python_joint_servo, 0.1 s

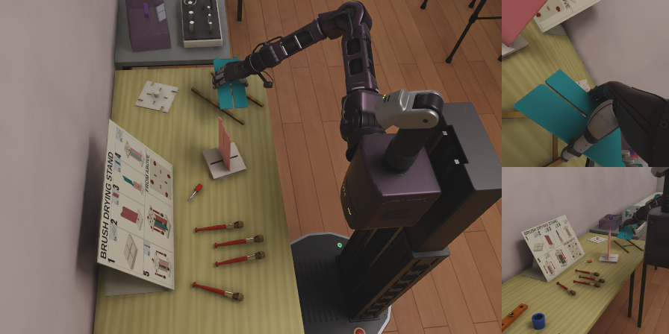R joints 21 113 -55 108 53 -13 35, 383 -522 124, 13 -29 -95, 99 9 11, 81, tips 13 -15 102, 18 93 102, 3 91 104, -11 93 100, -24 85 87. Torso joints 628. Base. Camera 480 505 1240, -10 -53 -84, -99 10 5
arm.servo_j([0.362, 1.964, -0.960, 1.882, 0.919, -0.221, 0.603])
arm.gripper.move(0.081)
arm.move_thumb(0.013, -0.015, 0.102)
arm.move_index(0.018, 0.093, 0.102)
arm.move_middle(0.003, 0.091, 0.104)
arm.move_ring(-0.011, 0.093, 0.100)
arm.move_little(-0.024, 0.085, 0.087)
torso.move(0.628)
base.move(0.000, 0.000, 0.000)

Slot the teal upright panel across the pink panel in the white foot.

arm.servo_j([0.493, 1.864, -0.911, 1.920, 0.712, -0.458, 0.612])
arm.gripper.move(0.079)
arm.move_thumb(0.013, -0.009, 0.104)
arm.move_index(0.018, 0.089, 0.104)
